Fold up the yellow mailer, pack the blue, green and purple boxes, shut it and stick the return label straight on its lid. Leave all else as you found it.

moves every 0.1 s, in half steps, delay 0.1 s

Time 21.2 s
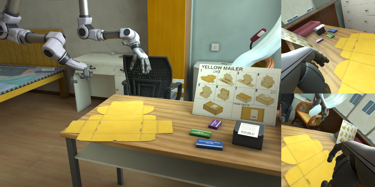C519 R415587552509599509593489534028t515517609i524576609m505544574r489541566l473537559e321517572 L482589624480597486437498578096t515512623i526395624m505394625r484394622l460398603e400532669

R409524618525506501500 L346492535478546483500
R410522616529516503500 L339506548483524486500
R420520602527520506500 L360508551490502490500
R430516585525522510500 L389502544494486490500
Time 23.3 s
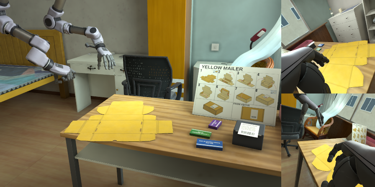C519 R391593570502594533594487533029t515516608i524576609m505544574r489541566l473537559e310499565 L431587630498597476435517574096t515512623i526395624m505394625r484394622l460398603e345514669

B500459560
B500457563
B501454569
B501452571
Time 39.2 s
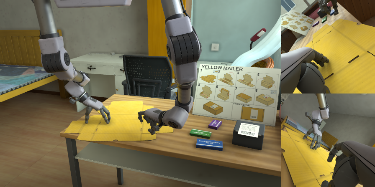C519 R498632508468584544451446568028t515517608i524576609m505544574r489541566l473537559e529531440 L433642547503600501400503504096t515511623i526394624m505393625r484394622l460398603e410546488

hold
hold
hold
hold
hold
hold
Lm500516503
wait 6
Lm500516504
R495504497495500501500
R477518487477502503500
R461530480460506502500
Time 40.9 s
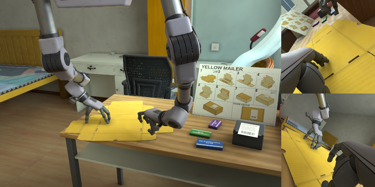C519 R496633506467586538451450572028t515517608i524576609m505544574r489541566l473537559e527531439 L433642547503600501400503504096t515511623i526394624m505394625r484394622l460398603e410546488

R456534477453508501500
R459532479453508501500
R460534477452508502500
R464534482457508503500 Lm500515503
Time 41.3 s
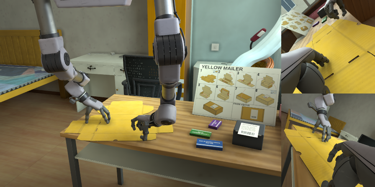C519 R487641501466594509457476587028t515517608i524576609m505544574r489541566l473537559e514531438 L433642547503600501400503504096t515511623i526394624m505394626r484394622l460398603e410546488

R479528492475504499500
R495522501489502498500 Lt501497500
R501512510
R502504513
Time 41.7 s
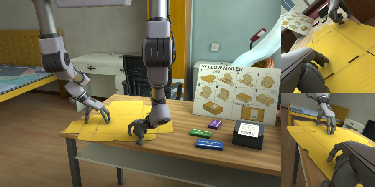C519 R484645500466594499459487590028t516517608i524576609m505544574r489541566l473537559e509533441 L433642547503600501400503504096t515512622i526394624m505394626r484394622l460398603e410546488

R501502519 Lm500515502
R502500520
R502500517
R502498513t498500501 Lt501496501
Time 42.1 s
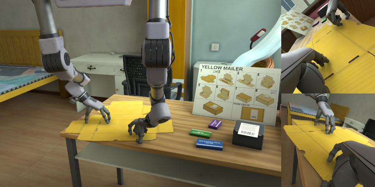C519 R484645503466594498459487590029t517516608i524576609m505544574r489541566l473537559e509534442 L433642547503600501400503504096t515512622i526394624m505394625r484394622l460398603e411546488

R500498512 Lm500515503
R499500509t497501500
hold
Rt496503499
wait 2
R500498507t496504499
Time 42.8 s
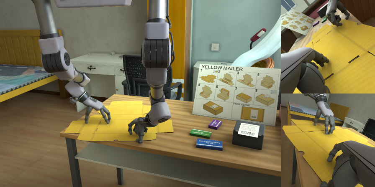C519 R484645503466594498459487590031t516514609i524576609m505544574r489541566l473537559e508534443 L433642547503600501400503504096t515512622i526394624m505394625r484394622l460398603e411546488

R500496507 Lm500514504
R500494504t497504499
R500490504
R500482507 Lt499496501
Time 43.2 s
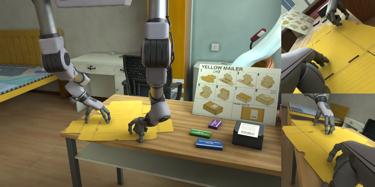C519 R484644504466594498459487590030t513515609i524576609m505544574r489541566l473537559e508534442 L433642547503600501400503504096t516512622i526394624m505394625r484394622l460398603e410546488

R501474510t500505498 Lm500514503
R501466514
R500462516t502502499
R502462517t502498501
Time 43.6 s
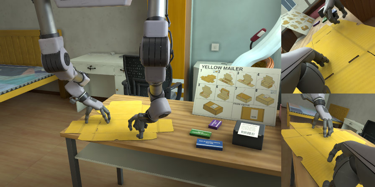C519 R484639506466594499459486590026t513519607i524576609m505544574r489541566l473537559e506531438 L433642547503600501400503503096t516512622i526394624m505394626r484394622l460398603e410546488

R502464524t502497501 Lt498496501m500513503
R502466533
R501472538
R502480545
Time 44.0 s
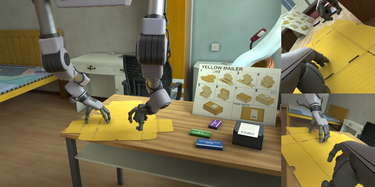C519 R485631512466594499459486590028t515517608i524576609m505544574r489541566l473537559e504531438 L433642547503600501400503503096t516512622i526394624m505394626r484394622l460398603e410546488

R503490546 Lt498496501
R502496529 Lt497496501
Lt497495501
Lt497495501m500512502
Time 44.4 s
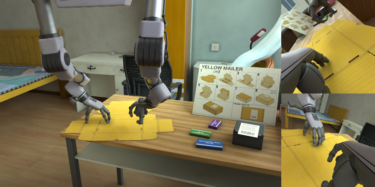C519 R485629520466594499459486590029t516517608i524576609m505544574r489541566l473537559e503533441 L433642547504600501400503503096t516512623i526394624m505394626r484394622l460398603e410546488

hold
hold
Lt497496500
R499502497
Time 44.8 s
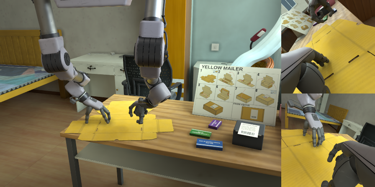C519 R485629520466594499459486590029t516517608i524576609m505544574r489541566l473537559e503533441 L433642547503600501400503503096t516511623i526394624m505393625r484394622l460398603e411546488

hold
Lm500513503
hold
hold
hold
Lt496496501
Lm500513504
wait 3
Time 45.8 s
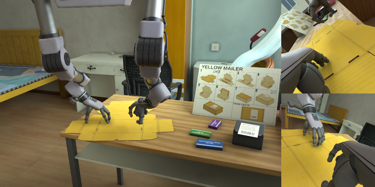C519 R485629519466594499459486590029t516517608i524576609m505544574r489541566l473537559e503533441 L433642547503600501400503503096t515512622i526394624m505394625r484394622l460398603e410546488

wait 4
Lm500512503
Lt497495501
Lt497496501
hold
hold
hold
Lm500512502
Lt498496500
hold
hold
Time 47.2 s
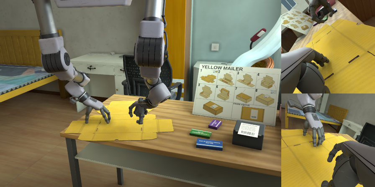C519 R485629519466594499459486590029t516517608i524576609m505544574r489541566l473537559e503533441 L433642547503600501400503503096t515512622i526394624m505393625r484394622l460398603e411546488

Lt498495501m500512503
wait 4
Lm500512504
R503500499501496498500t500499500i500501500 L495518493
R513502514506478494500t500495505i500504505 L498498496498500503500
R523504532511460493500t499492509i500505507 L500472496500498500500
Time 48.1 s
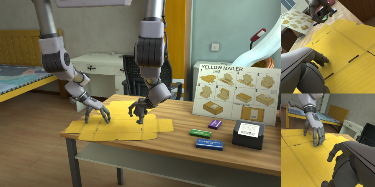C519 R486629520468595498453486587031t515515609i524578611m505544574r489541566l473537559e504534442 L433642547503600501400503503096t514509623i526394624m505396627r484394622l460398603e410546487

R528504544512450491500t500490513i501509512 L503436474499490497500t500500501
R528502544513446489500t500490511i500507511 L506416446498478492500t502504500m500495498
R530504540513446489500t500491506i500508507 L509444413495458481500t502505500m500490497
R530506540513446489500t500491502i501510503 L514480400492442470500m500490497
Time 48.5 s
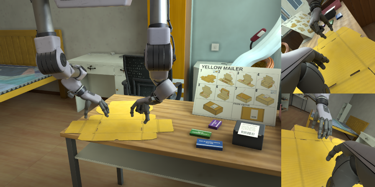C519 R492630529476597497424483562050t515502624i524589625m505544574r489541566l473537559e512540454 L434629537510600501401510487096t515511623i526394624m505399627r484394622l460398603e410542469

R528506544513448489500t500490501i501513501 L516504392492432465500
R523508544511448488500t500489499i501512499 L517508394493430464500
R519516543509450484500t500492499 L518510393493430464500
R511526545509452480500 L517510394492432465500
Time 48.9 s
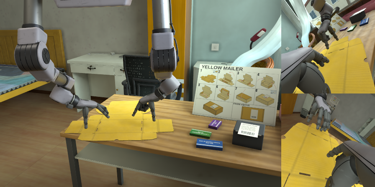C519 R498632538486599499405487528068t515490623i525601626m505544574r489541566l473537559e515544469 L439630516533594506424530443096t515512623i526394624m505394625r484394622l460398603e403533447

R499536541506462478500 L513510406494440471500
R489538531503474479500 L509508429495452476500
R490524517502486485500 L503504463496472486500
R496510507
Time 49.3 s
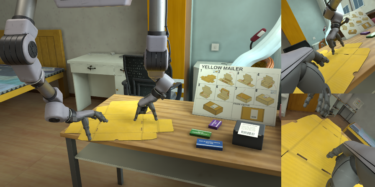C519 R497639545499600500400499507069t515488623i525600626m505544574r489541566l473537559e509546481 L441631501544589515453537420096t515512623i526394624m505394625r484394622l460398603e399527439

hold
L503500499
hold
hold
Lm500513500r500505501
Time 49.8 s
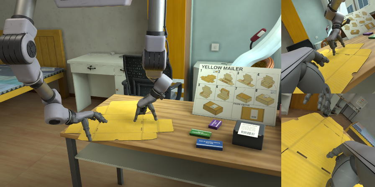C519 R497639545500600500400500507069t515488623i525600626m505544574r489541566l473537559e509546482 L442631501544588515454537419096t515512623i526394624m505394625r484394622l460398603e399527439

Lm500539491r502528499l503515506
Li500501500m500556468r505559477l510546501
Lm500545454r504557451l512562476
Lm500521461r502532448l508544453
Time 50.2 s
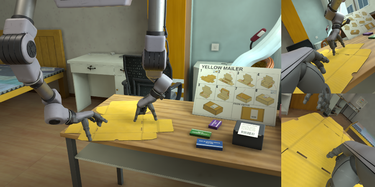C519 R497639545500600500400500507069t515488623i525600626m505544574r489541566l473537559e509546481 L442631501544588515454537419077t515512623i526396625m505445604r488443610l468432608e399527439

Ll503517461
Lm500501494r500500491l500501482
Lr500500498l500500495
Lr500500499l500499496
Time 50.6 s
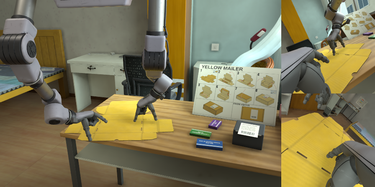C519 R497639545500600500400500507069t515488623i525600626m505544574r489541566l473537559e509546481 L442631501544588515454537419071t515512623i526396624m505456575r489460567l473463563e399527439

hold
hold
hold
R500514500 L497510501503502499500t500499500i500504501
R498526499 L495520501504502498500t500496501i499509501
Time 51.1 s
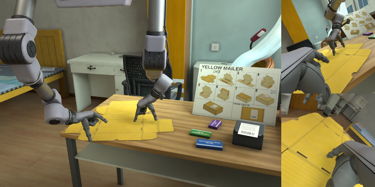C519 R498639545500600500400500507069t515488623i525600626m505544574r489541566l473537559e509546482 L442631501545588515454537420071t515512623i526396624m505456575r489460566l473462560e399527440

R497528501 L496524502506500497500t500493501i499511501
R499520502 L499524502507500495500t500491501i499511500
R500518500i500505498 L496526502506500497500t500489501i499510495
R498518499499502497500i501505498 L494526506504500498500t500490497i499510490
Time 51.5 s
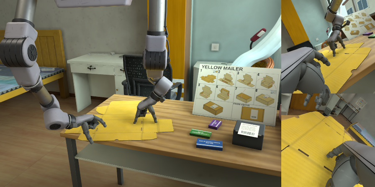C519 R497643545499600500400499506070t515488623i526601626m505544574r489541566l473537559e509546484 L442636501547586519454542422055t515503624i524410625m505456575r489460566l473462560e396532447

Ri501506498 L498528503504500498500t500489492i500510487
L498528503504500498500t500489487i500504493
Ri501506498 L496528502504500498500t500490487i500504494
Ri501506498 L497528505504500498500t500496493
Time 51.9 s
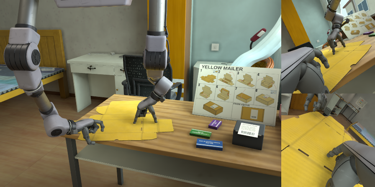C519 R498643545499600499400499507070t515488623i526603625m505544574r489541566l473537559e509546485 L442642502548585522455545423034t515488614i524421613m505456575r489460566l473462560e396537455

L496526507t500498499i500500499
L496522507t500497500i500503499m500500499r500500499l500500499
Rt500499499i501506498 L496514511t500499498i500501499r500500499
L497508517t500499500i500502500
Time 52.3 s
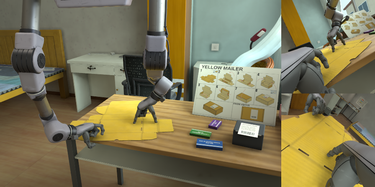C519 R498643545500600499400500507070t515489623i526604625m505544574r489541566l473537559e509546485 L442647504549584523456547423028t516484610i524424610m505456574r489460566l473462559e396541464

L498504520t500500499i500499500r500500501
L499500518
Rt500501500 L497500510t500500499
Rt500503500
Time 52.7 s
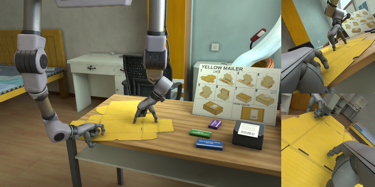C519 R498643545500600499400500507072t516488622i526605624m505544574r489541566l473537559e509546485 L442648508549584523456547423028t516483609i524424610m505456574r489460566l473462559e396541465

Rt500504501
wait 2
Rt499504501i500503499
hold
Rt499503501i500502499 L494498499
hold
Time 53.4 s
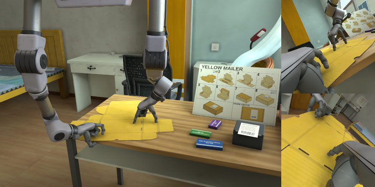C519 R498643545501600499400501507071t516489622i526607624m505544574r489541566l473537559e509546485 L442648508549584523456547423028t516483609i524424610m505456574r489460566l473462559e396541465

L494500499
Ri500501500
hold
hold
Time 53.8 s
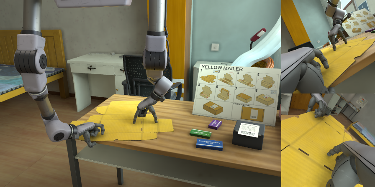C519 R498643545500600499400500507071t516489622i526606624m505544574r489541566l473537559e509546485 L441648508549584523456547423028t516483609i524424610m505456574r489460566l473462559e396541465

R495516497
Ri500500499
hold
Rt499504501
Ri500498501 L497496501
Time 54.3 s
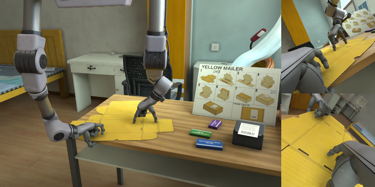C519 R498643545500600499400500507072t516488623i526607623m505544574r489541566l473537559e509546485 L441648508549584523456547423028t516483609i524424610m505456574r489460566l473462559e396541465

R497518498i500496502 L499488502499502502500
R499520497i499494503 L499480502496502502500
Rt498504501i499492503 L497474505493500505500
Ri499491502 L498470508490500506500
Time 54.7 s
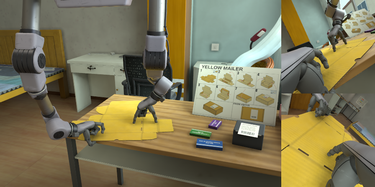C519 R498643545500600499400500507071t516488623i526606624m505544574r489541566l473537559e509546485 L441645508548585521455545423029t516484609i524424610m505456574r489460566l473462559e396538458

Ri499490502 L500468512487500506500
R499520497 L501466519485500510500t500499499
Ri499489503 L500466528484498512500
Ri499488503 L501466535485498510500t500498498
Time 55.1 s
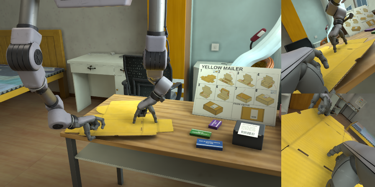C519 R497643545499600499400499508072t516487622i526605624m505544574r489541566l473537559e509546485 L441639510544589512452534419030t515485609i524424610m505456574r489460566l473462559e400533448

Ri499486504 L502468545485500510500t500497498
L503472550485500510500
L503478555488498509500
Rt497505501 L504484558492500507500
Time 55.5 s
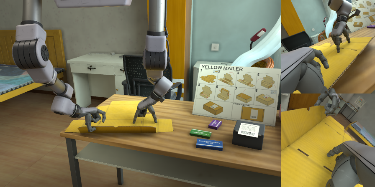C519 R497643545499600499400499508072t516487622i526604625m505544574r489541566l473537559e509546485 L441633518538592503451522416029t516484608i524424610m505456574r489460566l473462559e409532447

L503492559495506504500
L504500560502510501500t499498499
L505512556506512497500
Ri499487503 L504520549510510494500
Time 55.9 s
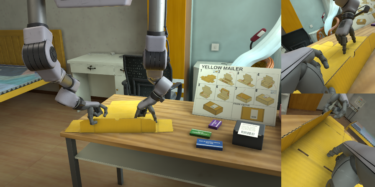C519 R497643545499600499400499508072t516487622i526604625m505544574r489541566l473537559e509546485 L442632529536593500447520418029t516484608i524424610m505456574r489460566l473462559e410537455

Rt496505501 L502524540510510494500t498498499
L501524531507508495500
L501522522
Rt496506501 L503518518
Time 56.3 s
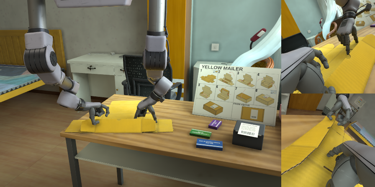C519 R497643545499600500400499509072t515487622i526603625m505544574r489541566l473537559e510546485 L442636536540592502443526422028t519483607i524424610m505456574r489460566l473462559e406540463

L504516516t494499501
L505514515t492500501
L506512513504502498500
L505502503503500499500t491500501
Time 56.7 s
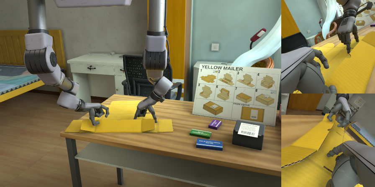C519 R497643545499600500400499509072t515487622i526603625m505544574r489541566l473537559e510546485 L442637537539592501444525422027t520482607i524424610m505456574r489460566l473462559e406541464

L505482484498496503500t490501501
L501470459493492505500t490500501
L496474440489490507500
L494488430489490507500
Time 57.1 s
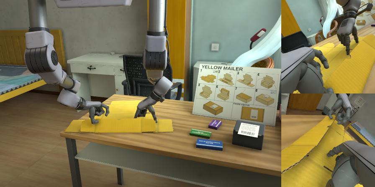C519 R497643545499600499400499509071t515488623i526604625m505544574r489541566l473537559e509546485 L442632531537593500446521418028t510483608i524424610m505456574r489460566l473462559e410536454

L497504434490492506500t499500500
L494500443501498503500t501500500
L487478446522510499500t505501500
L483466453530514496500t506501500
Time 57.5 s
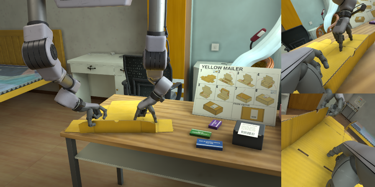C519 R497643545499600499400499509071t515488623i526604625m505544574r489541566l473537559e509546485 L441631519534594499449517416028t510483608i524424610m505456574r489460566l473462559e410530444

L487476474
hold
Lt501500500
hold
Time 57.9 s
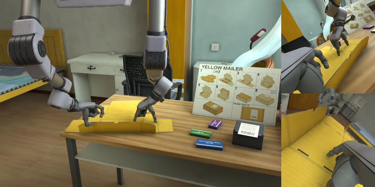C519 R497643545499600499400499509071t515488623i526604625m505544574r489541566l473537559e509546485 L439627515535593508445527421029t515484608i524424610m505456574r489460566l473462559e406528441

hold
hold
L501502498
hold
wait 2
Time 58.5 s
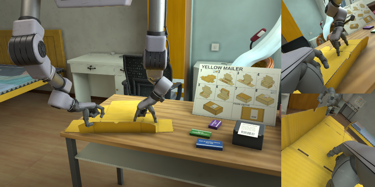C519 R497643545499600499400499509071t515488623i526604625m505544574r489541566l473537559e509546485 L440627515535593508445527421029t515484608i524424610m505456574r489460566l473462559e406528441

hold
Rt496505500
hold
hold
Rt496506501
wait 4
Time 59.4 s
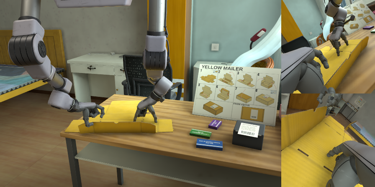C519 R497643545499600499400499509071t515488622i526604625m505544574r489541566l473537559e509546485 L440627515535593508445527421029t515484608i524424610m505456574r489460566l473462559e406528441

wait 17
L480508495519504499500
L460516493536506498500
L443520490542504499500
L442522492543504497500
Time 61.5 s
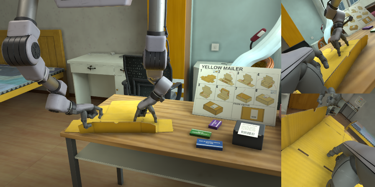C519 R497643545499600499400499509071t515488622i526604625m505544574r489541566l473537559e509546485 L435629514536591521443540428029t515484608i524424610m505456574r489460566l473462559e393529443

L448518509536510498500
L462510545521526500500
L488502572505540503500
L510494575496544507500
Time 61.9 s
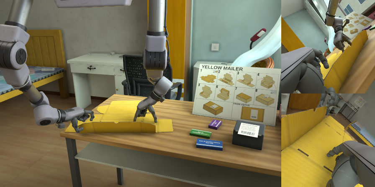C519 R497643545499600499400499509071t515488622i526604625m505544574r489541566l473537559e509546484 L426632520541585535435553446029t516484608i524424610m505456574r489460566l473462559e384535455

L527490562493542508500
L545488547493540508500
L555490529496540507500t499499500
Rt497506501 L565490512498540508500
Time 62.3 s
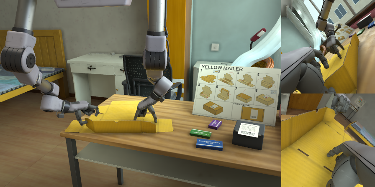C519 R497643545499600499400499509071t515488622i526604625m505544574r489541566l473537559e509546484 L433630531545587519419548466029t516484609i524424610m505456574r489460566l473462559e391540464

L566494494498540508500
L569498477496538507500
L560506468496532507500
L551510460497524505500t500498499
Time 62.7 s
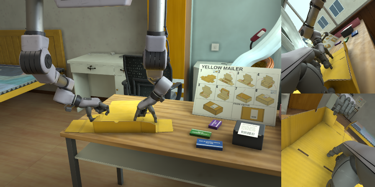C519 R497643545499600499400499508071t515488622i526604625m505544574r489541566l473537559e509546485 L447629529544590505411544490029t515484609i524424610m505456574r489460566l473462559e404542468

L539512460499514502500t501498499
L525514461
Rt498505501 L514514469
L509510477
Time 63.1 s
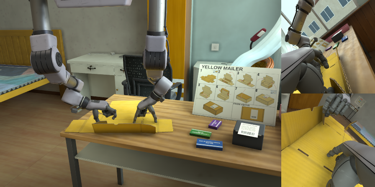C519 R497643545499600499400499508071t515488622i526604625m505544574r489541566l473537559e509546485 L454632521543590501410543497028t515483608i524424610m505456574r489460566l473462559e410542467

L503506488
L501502494t501500501
hold
Lt501501501
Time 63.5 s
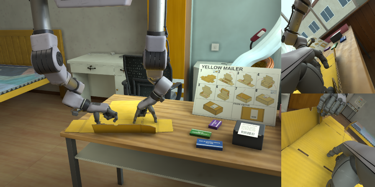C519 R497643545499600499400499508071t515488622i526603625m505544574r489541566l473537559e509546485 L455633519543590501410543497028t515483608i524424610m505456574r489460566l473462559e410541466

L492494509
L475474536500498500500
L450458559501490498500
L428454557500468496500t500501500
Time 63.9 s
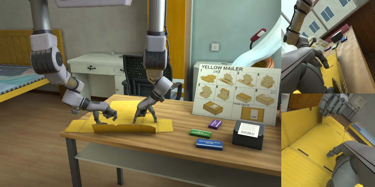C519 R497643545499600499400499508071t515488622i526604625m505544574r489541566l473537559e509546485 L452629524543590502410543496028t516483609i524424610m505456574r489460566l473462559e406542467

L407462545501468498500t499500500
L390480531500502507500
L381500530499530518500
L385524528498528524500
